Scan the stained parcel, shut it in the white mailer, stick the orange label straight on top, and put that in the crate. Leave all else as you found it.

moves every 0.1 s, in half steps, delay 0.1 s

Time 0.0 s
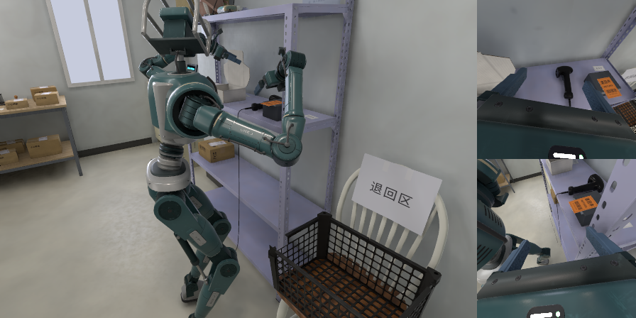C523 R529549539473555579592491538110e533577449 L498529649586546524520513403110e384536642

hold
B499501500
B497504500
B495509500
B493514500
B490519500
B487522501
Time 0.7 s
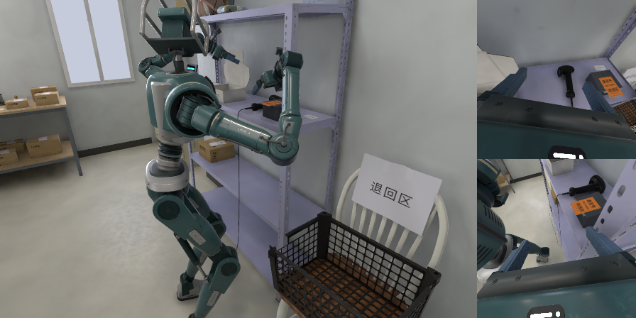C523 R526549541473555579592491538110e530577452 L495529652586546524520513403110e381536645

B485525501
B484529501
B482532500
B481534500
B480535501
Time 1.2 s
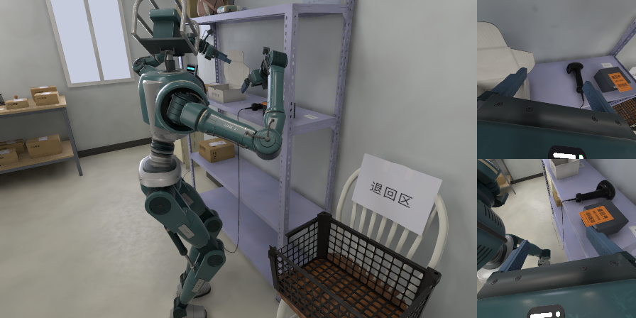C523 R515549554472555579592492538110e519577464 L484529664585546524520513403110e369536657

B479536501
B478537501
B479538500
B479537500
B480536501
